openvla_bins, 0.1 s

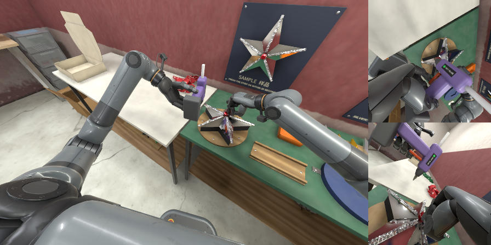R 218 -58 595, -23 43 87, -60 -77 22, 0, tips 30 41 81, 23 40 120, 6 44 75, -13 40 67. L 39 -100 475, 92 27 -28, -6 -62 -79, 38, tips 17 -22 124, 27 -86 125, 6 -66 126, -14 -66 120. Base. Camera 1341, 0 -67 -75

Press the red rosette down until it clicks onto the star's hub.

128 128 128 126 128 128 0 128 128 128 128 128 128 128 128 128 128 128 128 128 128 128 128 128 128 59 128 128 128 128 128 128 128 128 128 128 128 128 128 128 128
